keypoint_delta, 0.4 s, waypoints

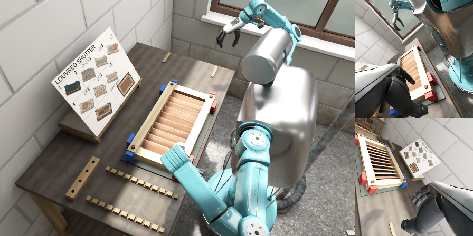R 304 805 1182, 0 100 0, -99 0 -14, 48, tips 15 15 124, 21 78 125, 4 78 125. L 67 877 528, 0 100 0, -11 0 -99, 39, tips 15 -10 125, 15 -84 125, 6 -44 74. Base. Camera 1040, 5 76 65, 100 -7 0

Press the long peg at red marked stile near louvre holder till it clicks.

done
